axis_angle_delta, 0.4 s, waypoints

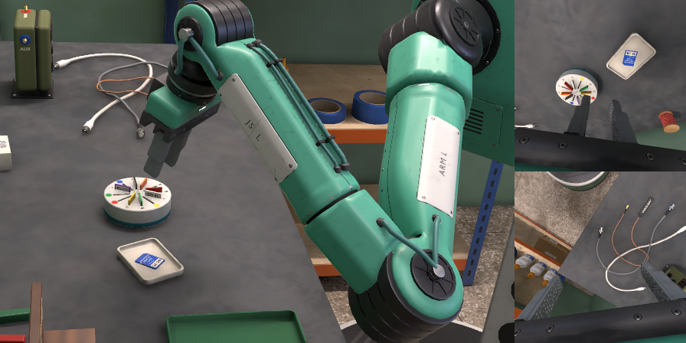R 572 75 1107, 0 0 -100, 0 100 0, 110. L 291 558 928, 32 1 -95, -7 100 -1, 28. Camera -323 1338 1462, 45 -75 -48, -83 -55 9

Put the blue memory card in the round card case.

right position: 0.1 0.0 0.0
left position: -3.5 4.4 -7.1; rotation: 0.14 -0.96 0.22 16.9
